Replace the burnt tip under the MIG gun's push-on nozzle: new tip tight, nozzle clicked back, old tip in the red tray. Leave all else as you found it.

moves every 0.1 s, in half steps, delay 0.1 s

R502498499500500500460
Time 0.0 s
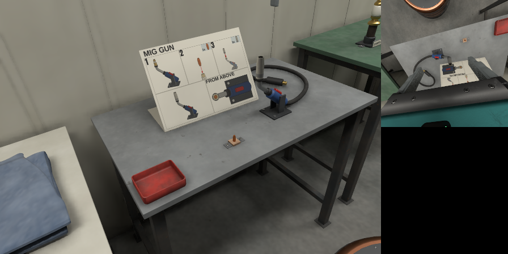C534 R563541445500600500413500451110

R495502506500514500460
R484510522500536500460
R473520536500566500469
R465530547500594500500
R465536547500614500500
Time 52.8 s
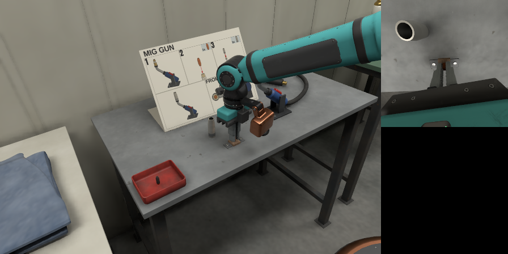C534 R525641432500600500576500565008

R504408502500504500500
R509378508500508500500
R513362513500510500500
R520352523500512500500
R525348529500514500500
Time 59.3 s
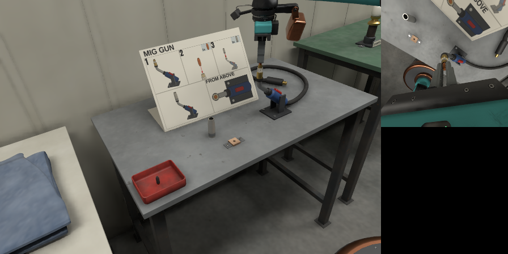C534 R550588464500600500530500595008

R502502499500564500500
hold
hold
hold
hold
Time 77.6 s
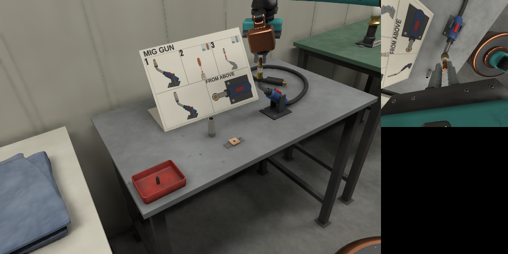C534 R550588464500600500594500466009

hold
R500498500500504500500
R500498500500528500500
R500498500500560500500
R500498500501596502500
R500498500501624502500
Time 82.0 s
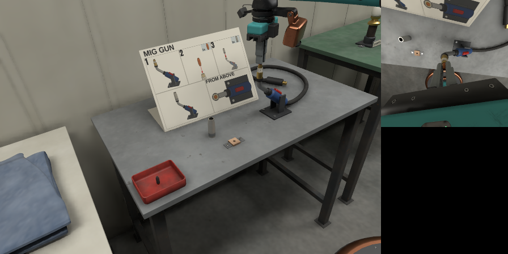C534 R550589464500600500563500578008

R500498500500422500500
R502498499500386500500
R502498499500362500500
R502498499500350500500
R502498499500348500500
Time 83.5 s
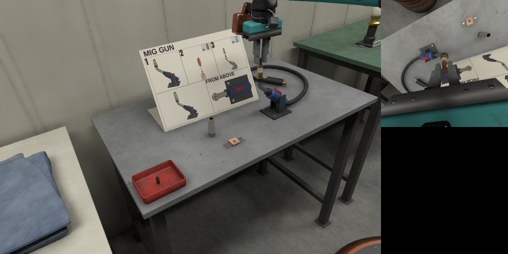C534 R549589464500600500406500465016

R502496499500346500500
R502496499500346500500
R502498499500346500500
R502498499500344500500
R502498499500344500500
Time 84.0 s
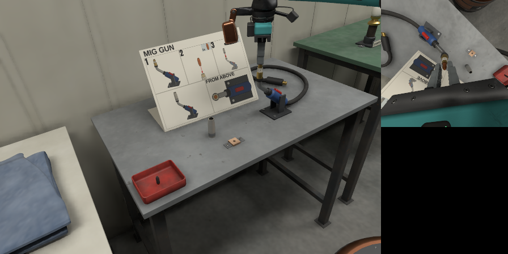C534 R549589464500600500493500400016

R502498499500344500500
R502498499499346498500
R502498499499346498500
R502498499499350498500
R502498499500364500500
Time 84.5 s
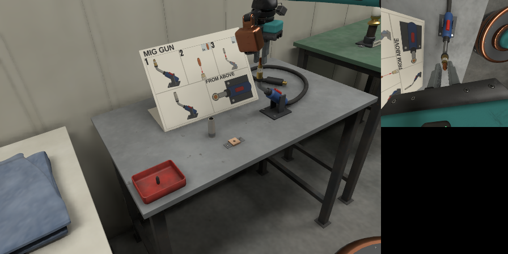C534 R549589464500600500583500444016

R502496499500388500500
R502496499500426500500
hold
hold
R502498499500496500500
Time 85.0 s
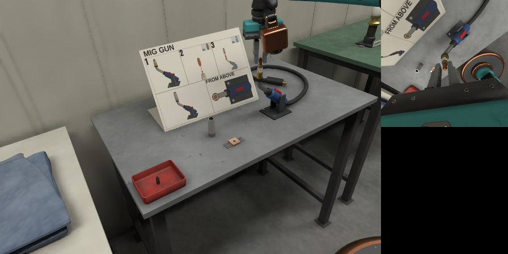C534 R549589464500600500600500502016

hold
hold
R503498498500500500484
hold
hold
hold
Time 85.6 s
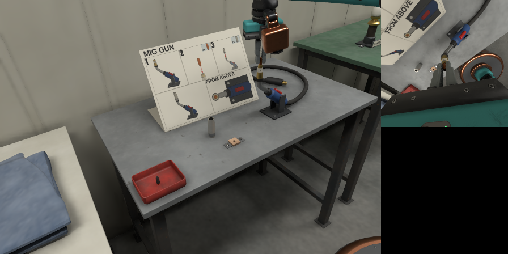C534 R550589464500600500600500503008

R500498497500506500500
R500498497500532500500
R500498497500564500500
R500498497500600500500
R500498497500624500500
R500498497500640500500
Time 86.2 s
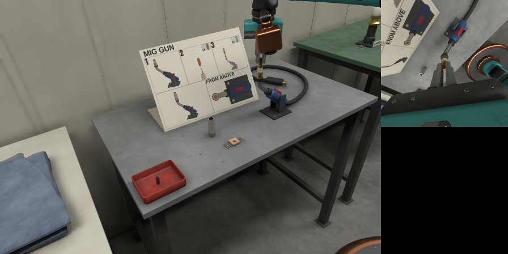C534 R550589464500600500599500484008

R499498498500646500500
R499498498501648502500
R499498498501648502500
R499498498501648502500
R499498498501650502500
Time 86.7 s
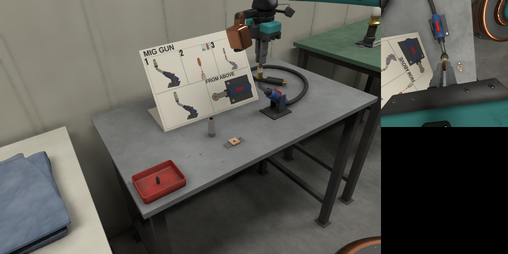C534 R550589464501600500537500407008

R499498498501650502500
R499498498501650502500
R498498501501650502500
R498498501503648500500
R498498501503648500500
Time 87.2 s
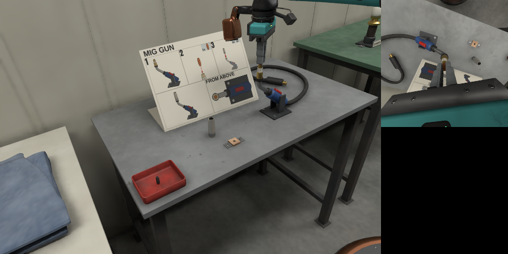C534 R550589464500600499450500413008

R498498501503648500500
R498498501502650499500
R498498501502650499500
R501498502502650499500
R501498502503650500500
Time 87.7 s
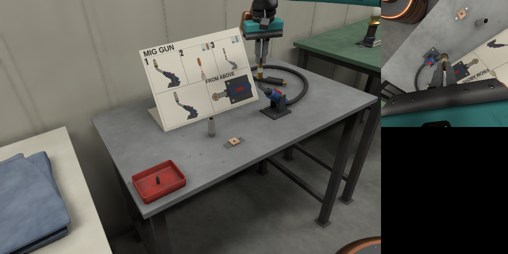C534 R550589464500600499400500495008

R501498502502648499500
R501498502502644499500
R501498502500636500500
R501498502502622499500
R503498500500610500500
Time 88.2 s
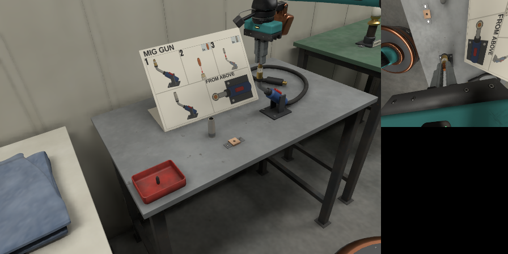C534 R549589464500600500441500581008

R503498500502596499500
R503498500500586500500
R500498500500576500500
R500498500500564500500
R500498500500544500500
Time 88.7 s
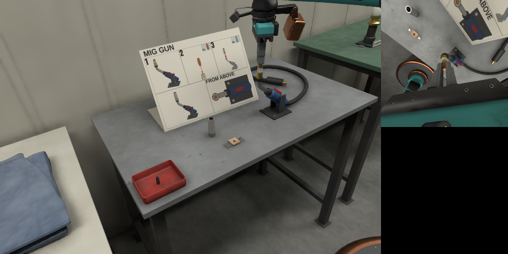C534 R550589464500600500511500599008

hold
hold
hold
hold
R502498499501504502500
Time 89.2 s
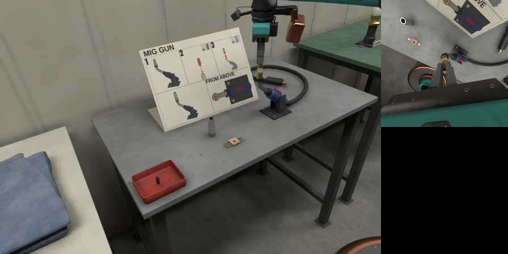C534 R549589464500600500529500596008

R502498499501514502500
R502498499501524502500
R502498499500532500500
R502498499500532500500
R502498499500524500500
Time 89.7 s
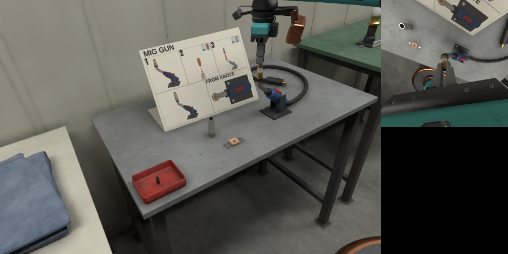C534 R549589464500600500538500592008

hold
hold
hold
hold
R502498499500500500514
hold
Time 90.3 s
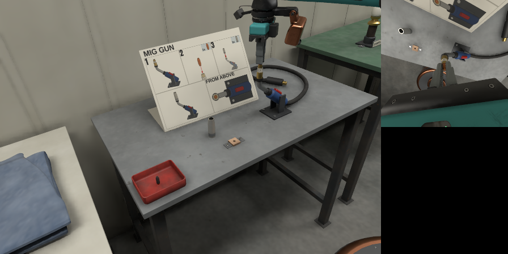C534 R549589464500600500547500588008

hold
hold
R503494498500502500530
R503476498
R500454497
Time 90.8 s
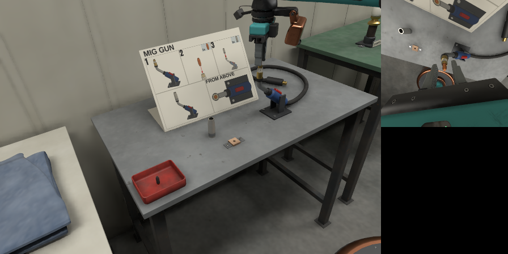C534 R549589464500600500547500588033

R494432495
R483424491500498500500
R457438477
R429462464500496500500
R403496453500496500500
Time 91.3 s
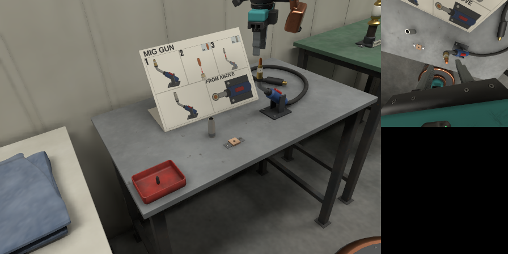C534 R548579463500600500548500588052

R390526446500494500500
R387550446500494500500
R390568446500494500500
R397582448500494503500
R406594451500494503500
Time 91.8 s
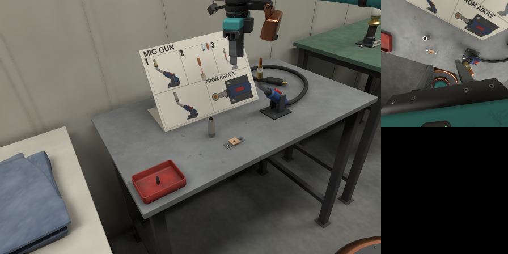C534 R527583453501600500544499590052

R417606458500494503500
R428614462498494501500
R444620470500494500500
R458620479
R475604487500496500500
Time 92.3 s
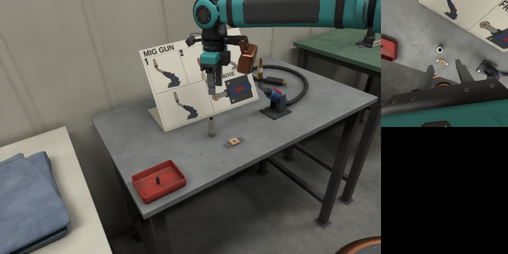C534 R510603445500600500541500591052

R489580493
R498548497
hold
R502506499
hold
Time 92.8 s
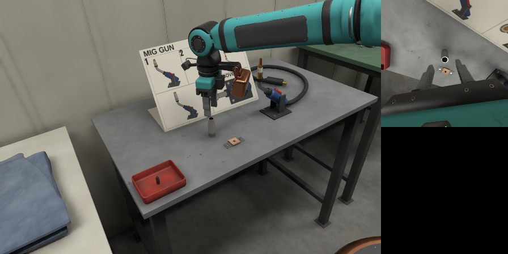C534 R507619443501600500539500592052

hold
hold
R503516500
R503538500
R503566500
R501582502
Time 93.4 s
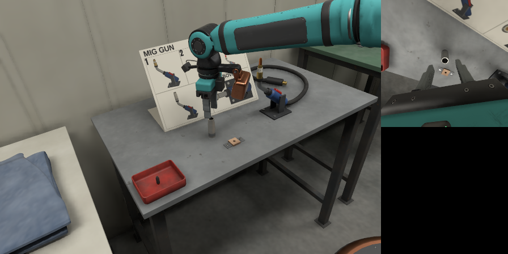C534 R507621443501600500539500592052

R502580499
R502570499
R502552499
R504538499
R503524500
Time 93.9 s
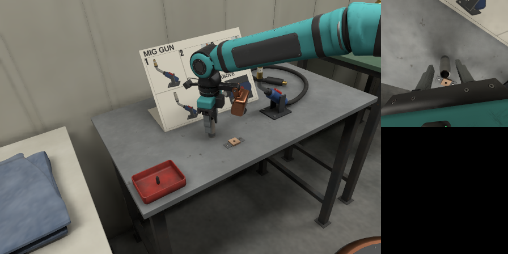C534 R507636443501600500539500592052

hold
hold
R502498499501500502460
R502498499501500502460
R502496499500500500460
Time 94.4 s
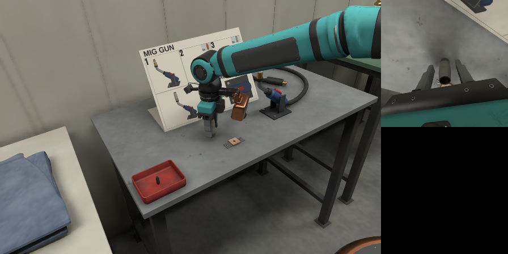C534 R507639444501600500539500592042

R502496499500500500476
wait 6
R503496500
hold
hold
R503480500
R503462500
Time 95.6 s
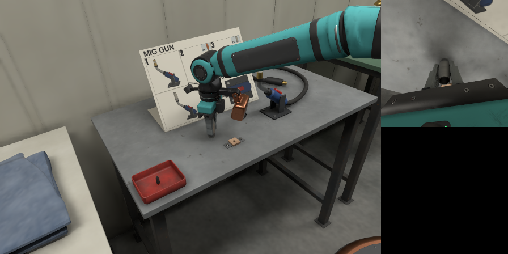C534 R507639444500600500539500592024

R506430501500502500500
R508402501
R514376505498504501500
R521360507498504501500
R529356511500506500500
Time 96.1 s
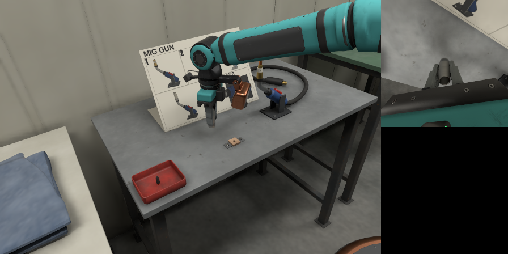C534 R508626444500600500540500592024

R537356515500506500500
R545358519500508500500
R554360524500508500500
R562366528500510500500
R570370532500512500500
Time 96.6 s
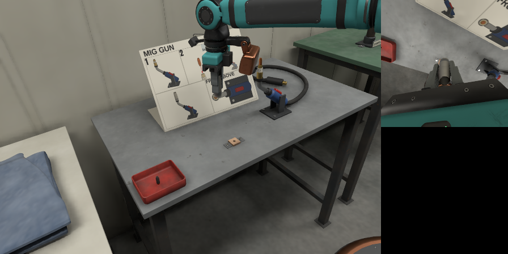C534 R514599447500600500544500590024

R578376533500514500500
R587380537500514500500
R592388540500516500500
R597396544500518500500
R604408546502520499500
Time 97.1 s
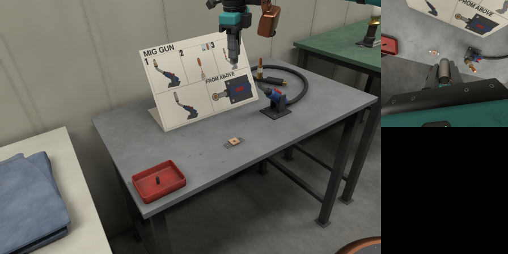C534 R529575454500600499552501586024

R604424546502520499500
R593456539502516499500
R573492532
R546538520
R523572510
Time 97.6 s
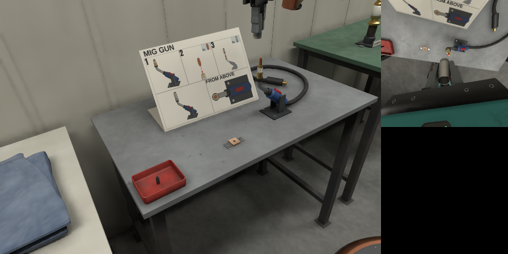C534 R546563462500600500561500579024

R508582501
R503572498
R503546498
hold
hold
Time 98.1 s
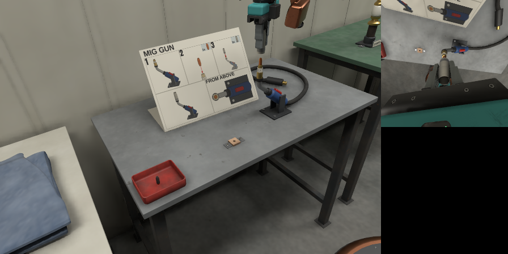C534 R550576464500600500562500579024

hold
hold
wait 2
R500514497
R500530497
R500546497
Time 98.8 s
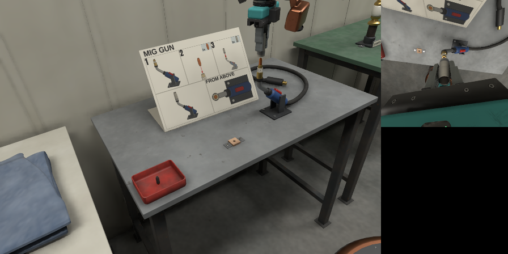C534 R550578464500600500562500579024

R502550499
R503552498
R502550499
R502544499
R502534499
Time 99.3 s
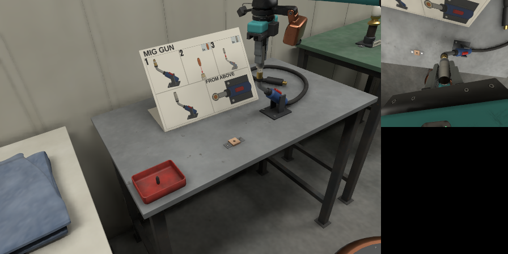C534 R550589464500600500562500579024

R502528499
R502524499
R502524499
R502524499
R502526499
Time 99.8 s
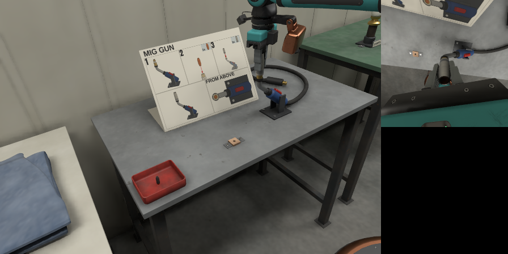C534 R550594464500600500562500579024

R502524499
R502522499
hold
hold
hold
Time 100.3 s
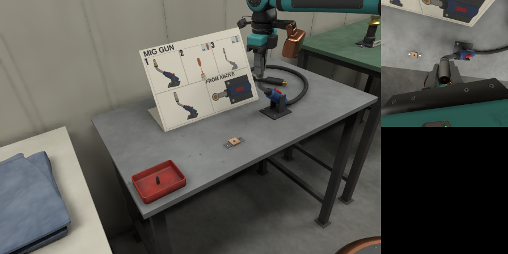C534 R550597464500600500562500579024

R502504499
R502498499
R502496499
R502494499
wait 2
R502494499500500500520
hold
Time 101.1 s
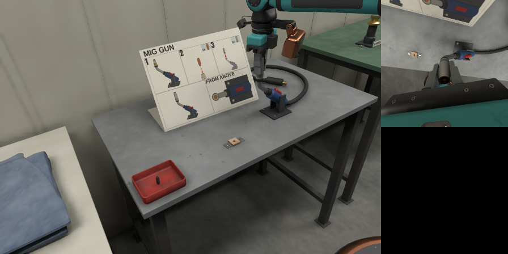C534 R550597464500600500562500578024

hold
hold
R502494499500500500522
R502478499
R502456499
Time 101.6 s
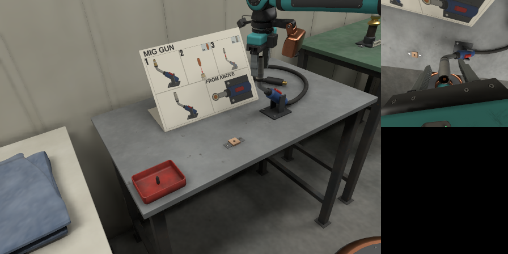C534 R550596464500600500562500578066

R502426499
R503400498
R507384492
R513378485
R527388466
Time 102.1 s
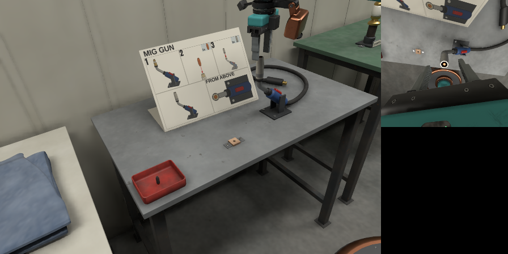C534 R550581464500600500562500578066

R539402452
R542428447
R539450452
R526472468
hold
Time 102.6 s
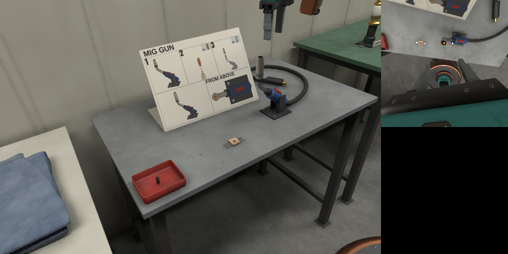C534 R556565456500600500562500578066

hold
hold
hold
hold
hold
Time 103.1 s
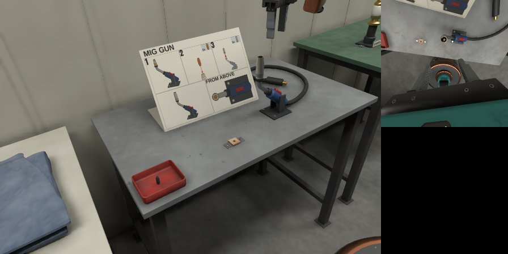C534 R557564454500600500562500578066

R500498497
hold
hold
hold
hold
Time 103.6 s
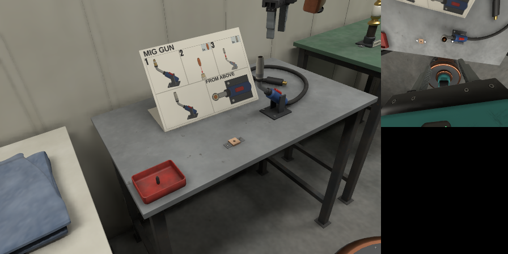C534 R557564454500600500562500578066

done
